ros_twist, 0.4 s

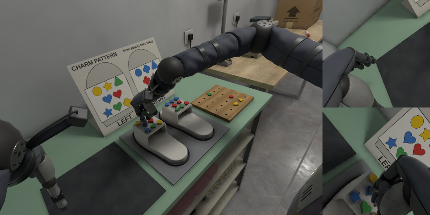R 576 52 99, 0 0 -100, 93 36 0, 0, tips 21 44 80, 17 47 124, 6 44 74, -10 40 67, -23 38 60. L 482 356 175, 0 0 -100, -100 -2 0, 96, tips 15 12 123, 21 -103 125, 4 -106 126, -13 -107 121, -28 -104 102. Camera 158 303 491, 64 -50 -58, -67 -74 -10

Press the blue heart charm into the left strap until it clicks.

right_twist: {linear: {x: 0.001, y: 0.001, z: -0.038}, angular: {x: 0.00, y: 0.00, z: 0.00}}
right_gripper: {position: 0.000}
right_thumb: {thumb_x: 0.000, thumb_y: 0.000, thumb_z: 0.000}
right_index: {index_x: 0.002, index_y: -0.001, index_z: 0.000}
right_middle: {middle_x: 0.000, middle_y: 0.000, middle_z: 0.000}
right_ring: {ring_x: 0.000, ring_y: 0.000, ring_z: 0.000}
right_little: {little_x: 0.000, little_y: 0.000, little_z: 0.000}
left_twist: {linear: {x: 0.000, y: 0.000, z: 0.000}, angular: {x: 0.00, y: 0.00, z: 0.00}}
left_gripper: {position: 0.096}
left_thumb: {thumb_x: 0.000, thumb_y: 0.000, thumb_z: 0.000}
left_index: {index_x: 0.000, index_y: 0.000, index_z: 0.000}
left_middle: {middle_x: 0.000, middle_y: 0.000, middle_z: 0.000}
left_ring: {ring_x: 0.000, ring_y: 0.000, ring_z: 0.000}
left_little: {little_x: 0.000, little_y: 0.000, little_z: 0.000}
